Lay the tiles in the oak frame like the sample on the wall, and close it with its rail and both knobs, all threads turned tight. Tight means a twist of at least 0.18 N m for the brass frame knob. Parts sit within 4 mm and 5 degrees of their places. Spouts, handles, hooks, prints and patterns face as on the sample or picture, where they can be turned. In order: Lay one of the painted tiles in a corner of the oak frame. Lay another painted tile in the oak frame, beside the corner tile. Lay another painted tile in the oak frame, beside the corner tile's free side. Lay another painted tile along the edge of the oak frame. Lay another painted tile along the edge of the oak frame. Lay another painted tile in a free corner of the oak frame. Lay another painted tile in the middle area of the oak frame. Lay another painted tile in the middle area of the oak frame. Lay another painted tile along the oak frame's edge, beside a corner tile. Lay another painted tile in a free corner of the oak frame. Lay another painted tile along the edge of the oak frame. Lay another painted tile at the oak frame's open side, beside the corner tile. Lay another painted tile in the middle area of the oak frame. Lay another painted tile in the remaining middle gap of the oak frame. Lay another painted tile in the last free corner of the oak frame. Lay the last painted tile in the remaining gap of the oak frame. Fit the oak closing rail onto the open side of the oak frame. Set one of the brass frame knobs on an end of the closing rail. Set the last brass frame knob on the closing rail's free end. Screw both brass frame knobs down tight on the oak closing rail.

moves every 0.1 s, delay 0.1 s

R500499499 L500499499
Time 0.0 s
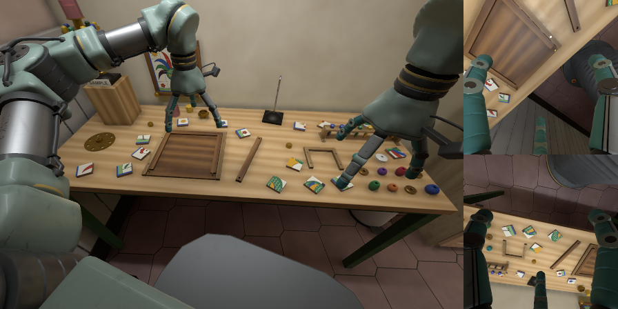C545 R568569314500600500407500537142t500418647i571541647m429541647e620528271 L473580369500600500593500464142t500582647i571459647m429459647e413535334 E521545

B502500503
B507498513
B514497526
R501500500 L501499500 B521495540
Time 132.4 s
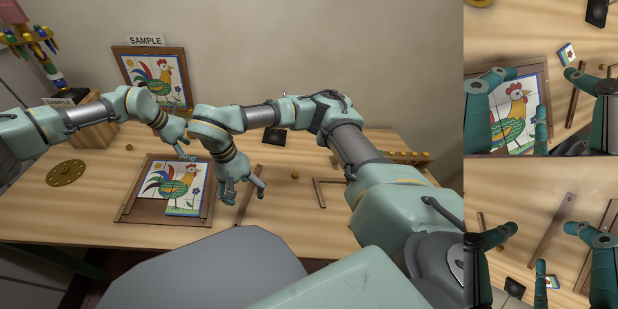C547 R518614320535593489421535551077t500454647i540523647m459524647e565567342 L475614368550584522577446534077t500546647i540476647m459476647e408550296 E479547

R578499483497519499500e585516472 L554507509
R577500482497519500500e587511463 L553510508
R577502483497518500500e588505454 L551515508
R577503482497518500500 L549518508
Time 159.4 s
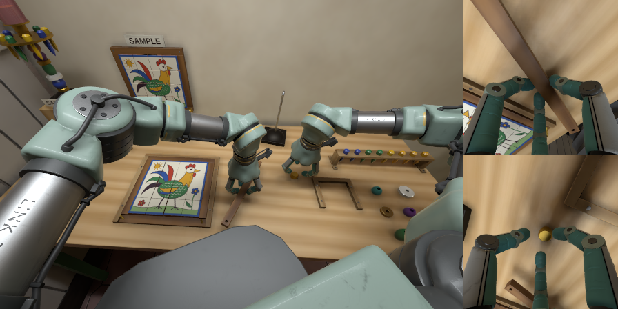C547 R560630354504598517478517404038t500474646i524514646m476514646e618555314 L506627332500600500585500447021t500522646i512489644m488489644e443539304 E479547

L426481471498540499500
L423490471498542499500
L422497471497543499500
L422502472498542499500
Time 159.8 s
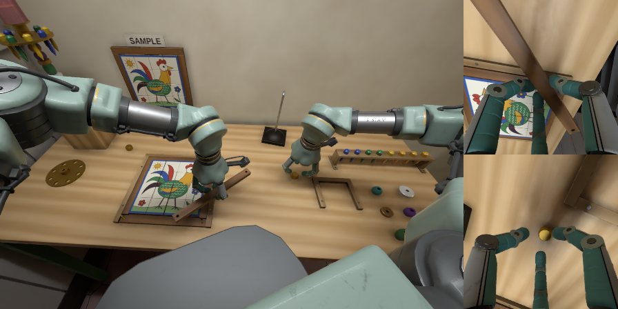C547 R560630355504598517478517404041t500472647i525514647m475514647e618555314 L481620323501600498551498414019t500522646i511489643m489489643e419531298 E479547

L425509474498540500500
L430515477498536500500
L444518481498528501500
L459516486499519500500
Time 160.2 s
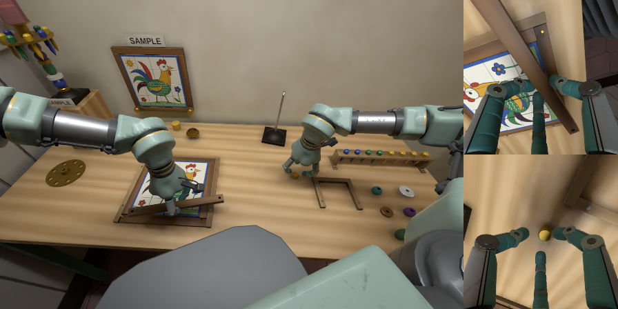C547 R560630355504598517478517404041t500472647i525514647m475514647e619555314 L456624315501600496507496400019t500522646i511489643m489489643e400530288 E479547

L477510491500511501500
hold
hold
hold
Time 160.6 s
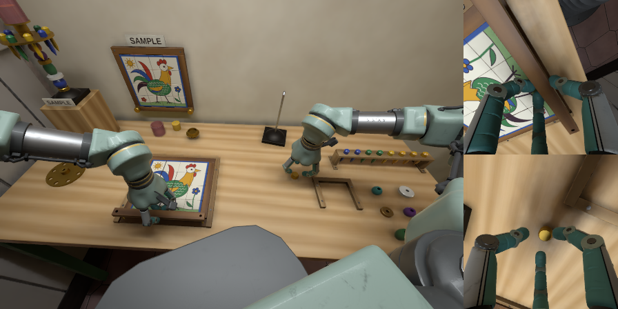C547 R560630355504598517478517404041t500472647i525514647m475514647e619555314 L448628312499600495494495400019t500522646i511489643m489489643e397531286 E479547

hold
hold
L500501499
L500504499
L501506499499500499500
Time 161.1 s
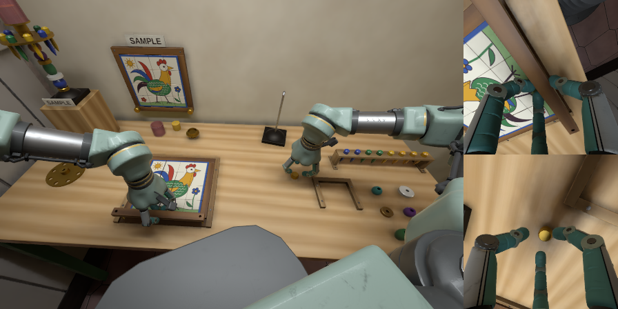C547 R560630355504598517478517404041t500472647i525514647m475514647e619555314 L448628312499600495494495400019t500522646i511489643m489489643e397531286 E479547

L500506499
L500506499
L500506499
L500506499
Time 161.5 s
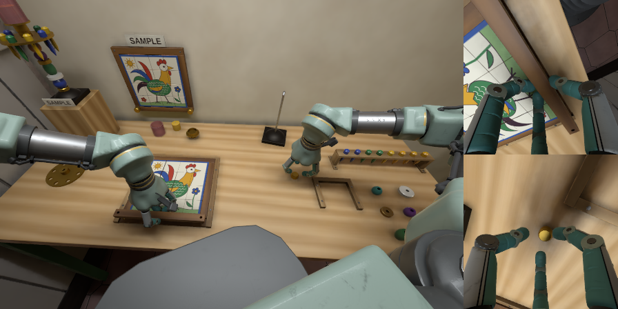C547 R560630355504598517478517404041t500472647i525514647m475514647e619555314 L448631312500600494494494400019t500522646i511489643m489489643e397534287 E479547

L500506499
L500506499
L499505499
hold
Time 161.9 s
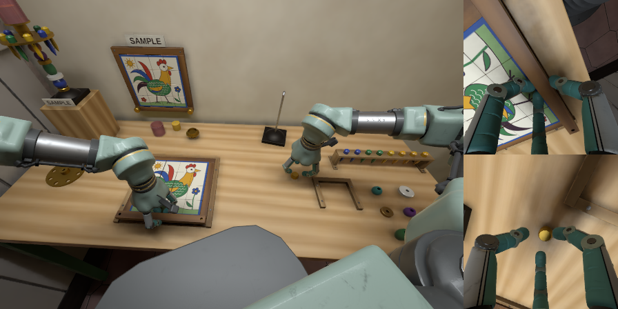C547 R560630355504598517478517404041t500472647i525514647m475514647e619555314 L449633312500600494494494400019t500522646i511489643m489489643e397535288 E479547

hold
hold
R500505499 L500498498t500488495
R500511500 Lt500492497i499504499m501504499
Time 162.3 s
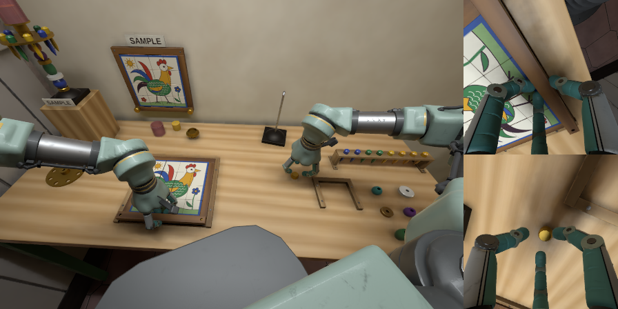C547 R560630355504598517478518404041t500472647i525514647m475514647e619555314 L448634312500600494494494400019t500522646i511489643m489489643e397536288 E479547

R500517501 Lt500501499i508499501m492499501
R500517502 L500499499t500508500i514495503m486495503
R499514501 Lt500509500i515495503m485495503
R500509500 L500498499t500508501i514496503m486496503
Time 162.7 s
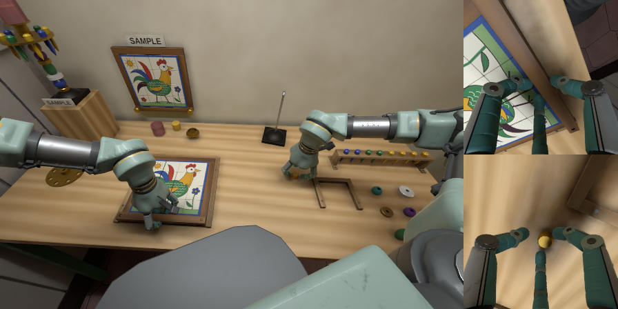C547 R560636355504598517478517404041t500472647i525514647m475514647e617557315 L449634312500600494494494400036t500528646i521486645m479486645e397535288 E479547

L499495499t500503501i509498502
L499492499500499500500m493498501
L497486503500494500500m496499501
L495479508499487500500i499500500m501500500
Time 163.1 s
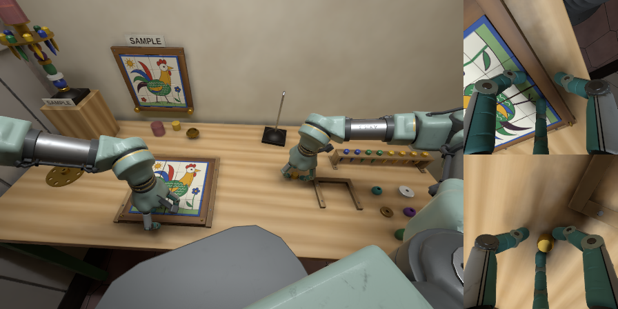C547 R560638356504598517478517404041t500472647i525514647m475514647e617557315 L448631312500600494495494400050t500531647i529484647m470484647e397534287 E479547

L490474518496474500500i498500500m503501500
L485472527494462499500
R499499499 L481474534493453498500
L478478538493448497500
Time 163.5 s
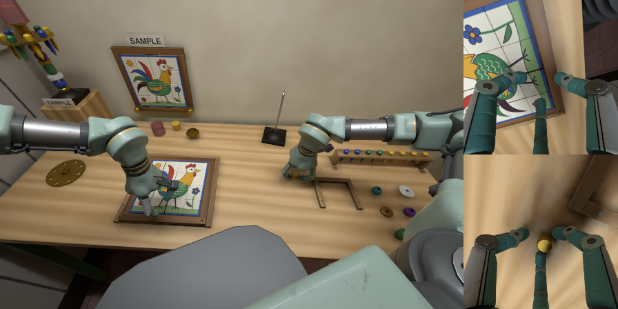C547 R560638356504598517478517404041t500472647i525514647m475514647e617557315 L444623321504599489533489406047t500531647i528484647m473484647e395532285 E479547

L478483538493447495500
L477487539494447494500
L477491538495447493500
L475493538496447493500
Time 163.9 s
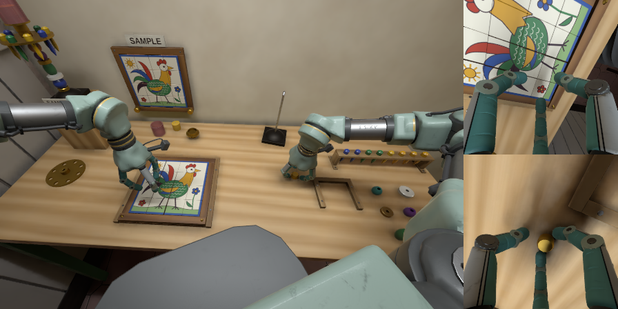C547 R560638356504598517478517404041t500472647i525514647m476514646e617557315 L437618334518598488581478445047t500531647i527484647m473485647e393535284 E479547

L475495538497447492500
L474495538499447492500
L473497537500447492500
L472497536501447492500e492511495
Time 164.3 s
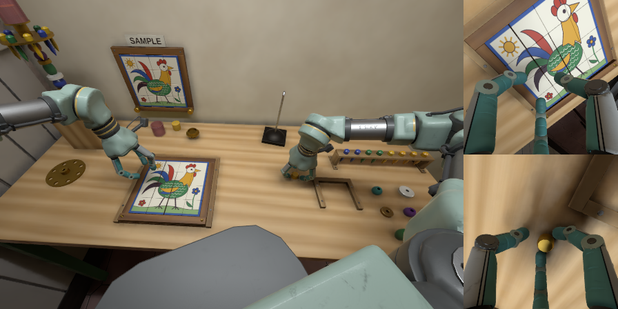C547 R560638356504598517478517404041t500472647i525514647m476514646e617557315 L429617348531595501595469503046t500531647i527484647m473485647e390541283 E479547

L471499534503447492500
L471499534504447493500
L471501533505447493500
L470502533506447494500
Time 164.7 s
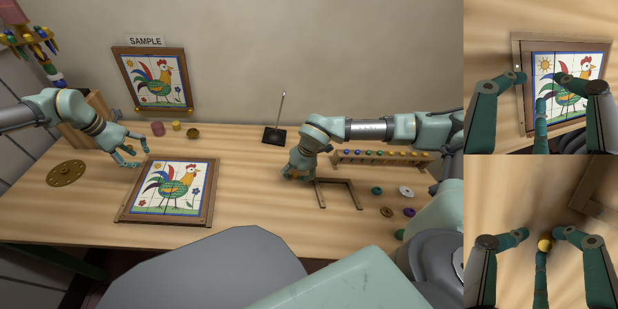C547 R560638356504598517478517404041t500472647i525514647m475514646e618557315 L420617361531592524573460556046t500531647i527484647m473485647e386543280 E479547

Rm499501500 L469504533507446495500
L469506532508447496500
L471509531508448497500
L472512529508450498500e516507515
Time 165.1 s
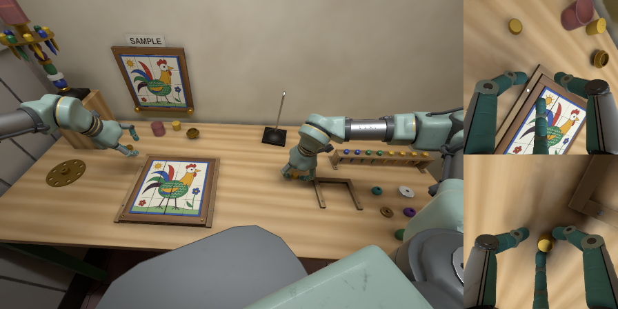C547 R561638356504598517478517404041t500472647i525514647m475515646e618557315 L408619373514588546525452584046t500531647i527484647m473485647e387544280 E479547

L473517529508450500500e521519519
L472522528508450501500e528527524
Rm499500501 L475523524508456502500e532526527
Rm500500501 L480520520506465502500
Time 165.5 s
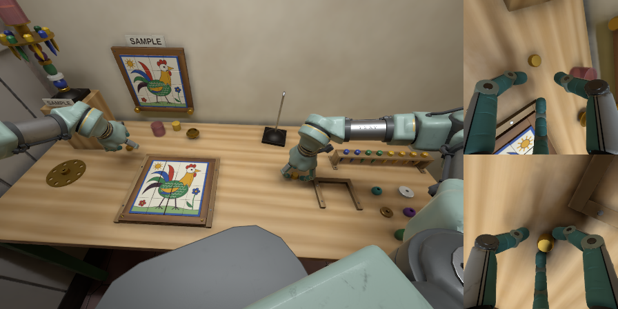C547 R560638356504598517478517404041t500472647i525514647m475515646e618557315 L398626384485583553477444580046t500531647i527484647m473485647e395550288 E479547

L488512511504478502500
L494505505
hold
Rm500499500
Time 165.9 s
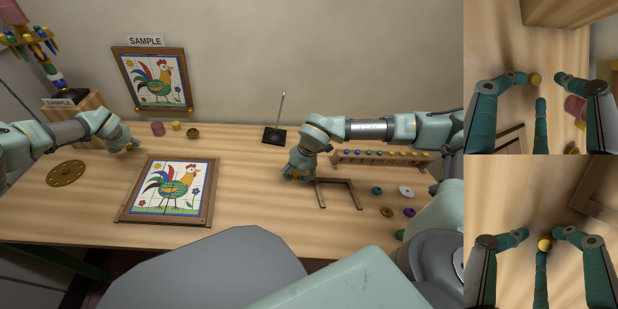C547 R560638355504598517478517404041t500472647i525514647m475515647e617557315 L395629387473581552463441572046t500531647i527484647m473485647e400553291 E479547

hold
hold
hold
Rm499500500
hold
L501499498
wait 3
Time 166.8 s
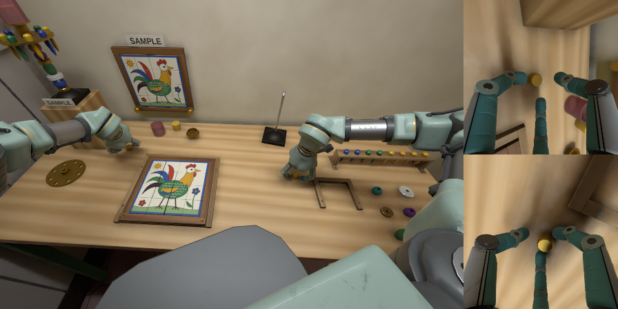C547 R560638355504598517478517404041t500472647i525514647m475514647e618557315 L395630387473581552463441572046t500531647i527484647m473485647e400553292 E479547

Rt500503500i498499500m502499500 L500498498t500498500i498501500m502501500
Rt500512500i491495500m509495500 Lt500495498i495503498m505503498
Ri490494500m510494500 L499497498t500499499i499501499m501501499
Rt500503499i496498499m504498499 Lt500499500i499501500m501500500
Rt500503497i493496496m507496496
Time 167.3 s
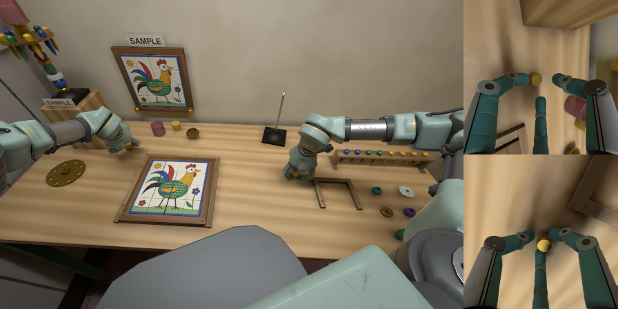C547 R560638355504598517478517404025t500482647i520510647m480510647e617557315 L395629387473581552463441572041t500529646i525486646m476486646e400553292 E479547

Rt500505496i489495494m511495494
hold
R499496499i490496496
R498486498500498500500
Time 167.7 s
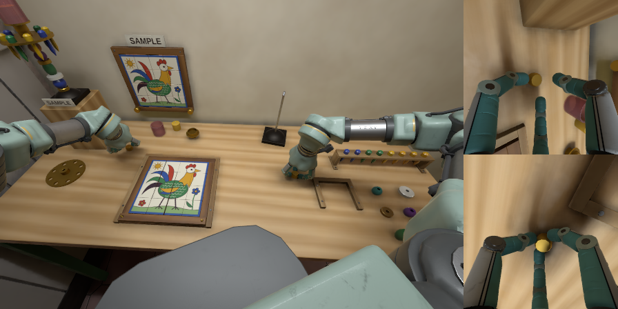C547 R560638355504598517478517404022t500485644i519509645m481508645e617557315 L395629387473581552463441572041t500528647i525486647m475485647e400553291 E479547

R494475496500493501500
R479462489500481501500
R462456480500468500500
R445457472500457500500e480483521 Le503502502
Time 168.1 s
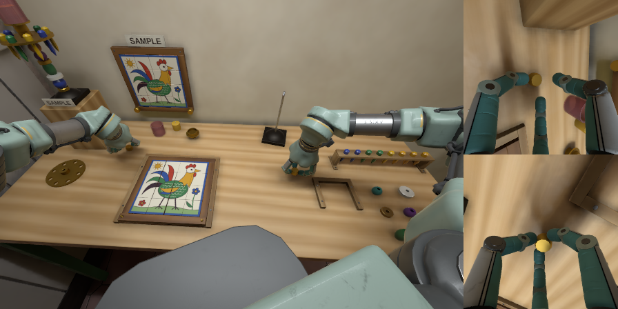C547 R555628353500598517496517402021t500485644i519508645m481508645e617554315 L395629387473581552463441572041t500528647i525486647m475485647e400553291 E479547

R437465466500451499500e472484528
R434476463500448500500e464485532 Le503502502
R434484462500447500500m510498496
R435491461500447500500 L501499498
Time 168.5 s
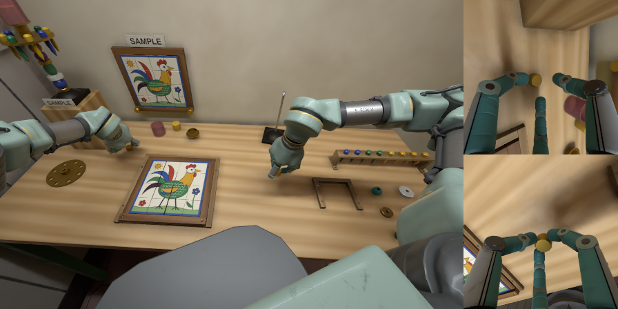C547 R533619341491598515552518416021t500485644i519508645m481508645e607549325 L395630387473581552463441572041t500528647i525486647m475485647e401553292 E479547

R436495460500447500500i489497496
R437498459500447500500
R438500459499447501500
R438504458499447501500e431496527
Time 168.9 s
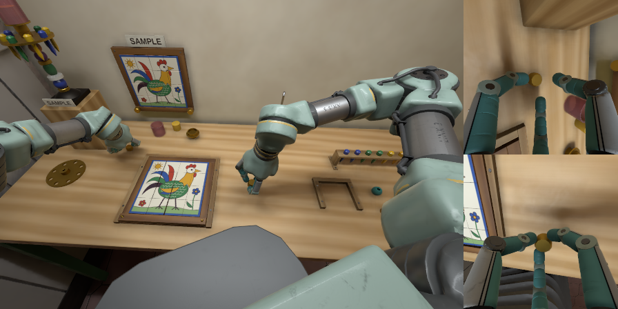C547 R511618328484599507591517463021t500485644i519508646m481508645e588547336 L395630387473581552463441572041t500528647i525486647m475485647e401553291 E479547

R438508457499447501500
R440516457500449500500
R444522459500453500500
R454524466500462500500
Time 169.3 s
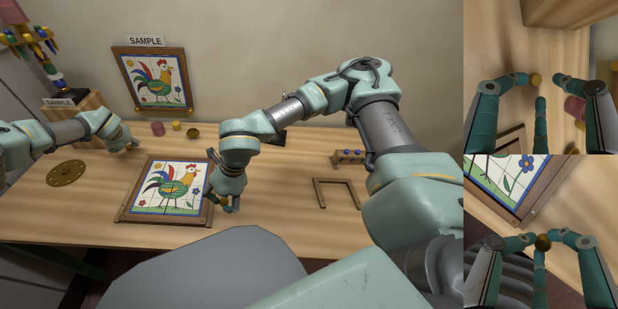C547 R490622313484599496596517522021t500485644i519508646m481508645e562548344 L395629387473581552463441572041t500528647i525486647m475485647e401553291 E479547

R466520475500473501500t500502500
R481512485500485501500i489498496
hold
Rt500502499
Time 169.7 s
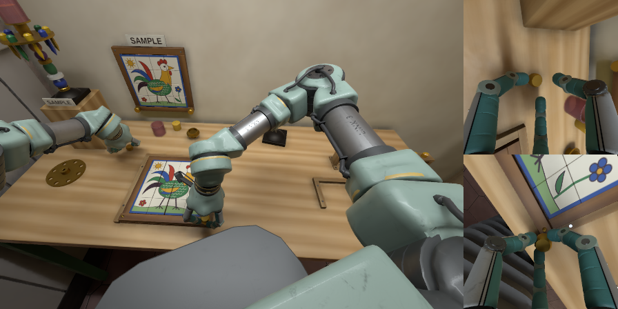C547 R482628307485599492588517545021t500485645i519509646m481508645e549551344 L395629387473581552463441572041t500528647i525486647m475485647e401553291 E479547

Rm511498496
hold
hold
hold
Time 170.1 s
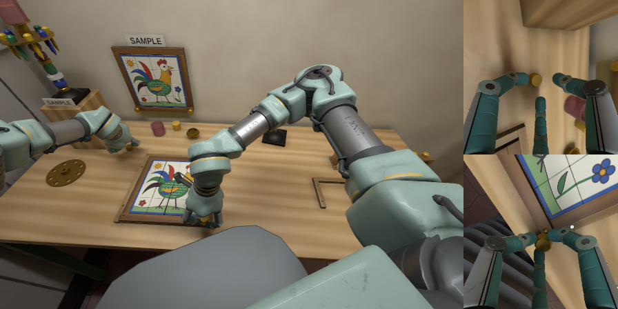C547 R481628307485598492588517545021t500485644i518509646m481508645e549551344 L395629387473581552463441572041t500528647i525486647m475485647e401553291 E479547

hold
R501499500
Rm511499496
hold
Ri489497495
hold
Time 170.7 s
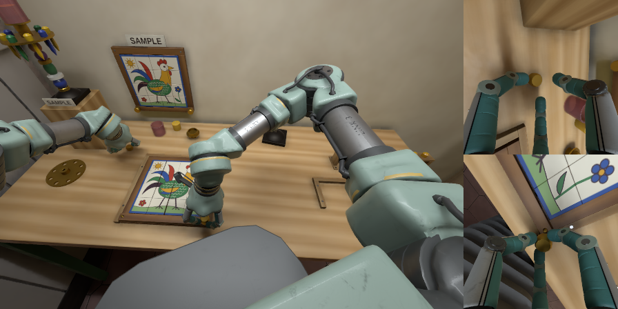C547 R482628307485598492588517545021t500485644i519509646m481508645e549551344 L395629387473581552463441572041t500528647i525486647m475485647e401553291 E479547

hold
R500499500
R498500501
R497502502
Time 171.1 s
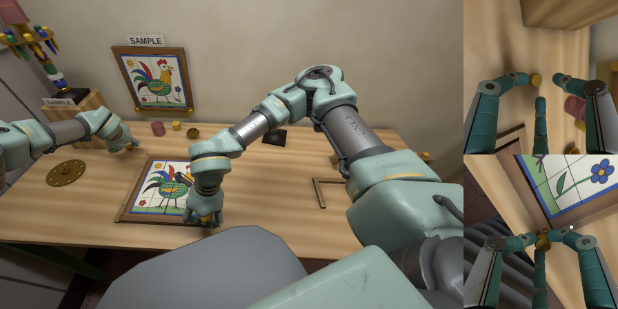C547 R481628308485598492588517545021t500485644i518509646m481508645e549551344 L395629387473581552463441572041t500528647i525486647m475485647e401553291 E479547

R495503502
R495503502
R496503502
R498504501
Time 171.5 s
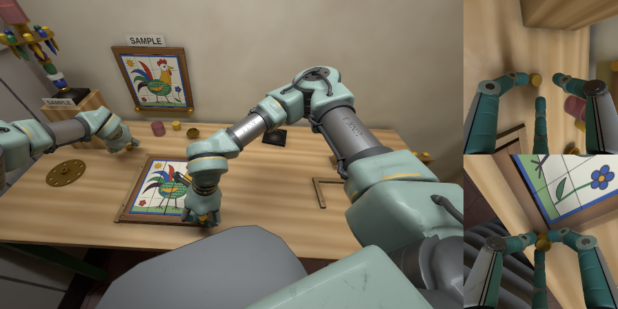C547 R480630309485598492588517545021t500485644i518509646m481508645e548552344 L395629387473581552463441572041t500528647i525486647m475485647e401553291 E479547

R500505500
R501506499
hold
R501503498
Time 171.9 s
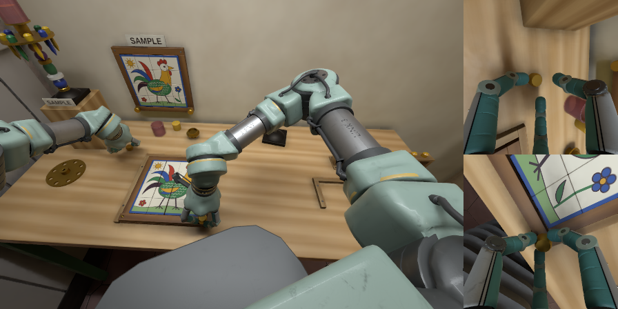C547 R479632309484598492588517545022t500484645i519508645m482508645e548554344 L395629387473581552463441572041t500528647i525486647m475485647e401553291 E479547

Ri489498496
hold
Ri489499496
R501499499
hold
hold
R501499499m510498496
hold
hold
Rt500503498
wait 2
R501500499500498500500t500502499i493500498m506499498 L500505502501500499500
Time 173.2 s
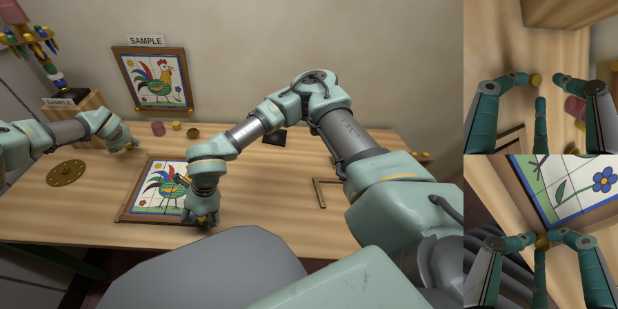C547 R479632309485598492588517545022t500484644i519508645m482508645e548554344 L395629387473581552463441572041t500528647i525486647m475485647e401553291 E479547

R501500498501495500500t500501500i499500500m501500500 L498512506
R501500498501490499500t500499500i501501500m499501500 L497518508
R501500498501485498500t500497500i502501500m498502500 L497517508
R501500499502476497500t500496500i503502500m497502500 L498513505
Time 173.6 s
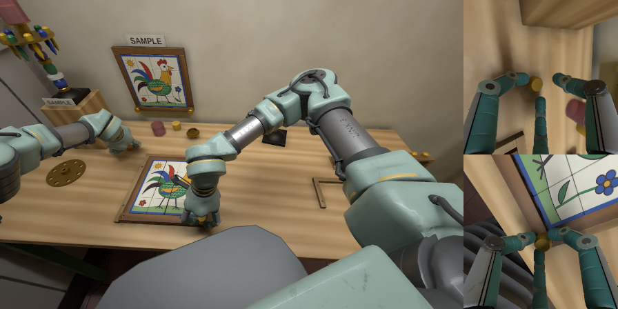C547 R480632309487599491583516553025t500482645i521509646m481509645e547553344 L394635389474581553463441572041t500528647i525486647m475485647e404559293 E479547

R501499499504468496500t500496500m497502500 L498509503
R501498499506456496500m498501500
R500497499507446495500t500496501i501502500m498502500
R500498500509440496500t500496502i501502501m499502501 Li500499500
